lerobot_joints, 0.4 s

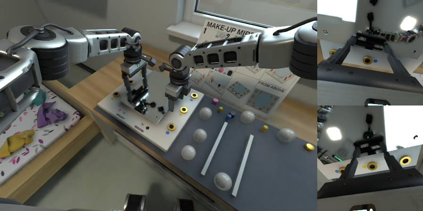R joints 91 9 -118 72 101 -66 0, 488 -40 60, -2 -3 -100, 87 -50 -1, 72. L joints 84 10 -112 38 -77 71 88, 599 150 62, 1 2 -100, -87 50 0, 104. Torso joints 403. Base. Head 5 52. Camera 115 6 509, 61 5 -79, 8 -100 0
{"right_j1.pos": 90.9, "right_j2.pos": 9.0, "right_j3.pos": -118.1, "right_j4.pos": 72.1, "right_j5.pos": 100.6, "right_j6.pos": -65.8, "right_j7.pos": 0.4, "right_grip.pos": 66, "left_j1.pos": 84.0, "left_j2.pos": 9.7, "left_j3.pos": -111.7, "left_j4.pos": 38.4, "left_j5.pos": -76.9, "left_j6.pos": 71.5, "left_j7.pos": 87.9, "left_grip.pos": 95, "t1.pos": 403.2, "forward.pos": 0.0, "left.pos": 0.0, "turn_left.pos": 0.0, "pan.pos": 4.5, "tilt.pos": 52.0}

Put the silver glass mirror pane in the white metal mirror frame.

{"right_j1.pos": 90.6, "right_j2.pos": 8.7, "right_j3.pos": -117.7, "right_j4.pos": 71.6, "right_j5.pos": 100.1, "right_j6.pos": -64.1, "right_j7.pos": 0.9, "right_grip.pos": 65, "left_j1.pos": 83.3, "left_j2.pos": 9.0, "left_j3.pos": -111.0, "left_j4.pos": 38.1, "left_j5.pos": -75.9, "left_j6.pos": 71.4, "left_j7.pos": 87.2, "left_grip.pos": 95, "t1.pos": 403.4, "forward.pos": 0.0, "left.pos": 0.0, "turn_left.pos": 0.0, "pan.pos": 4.5, "tilt.pos": 52.0}
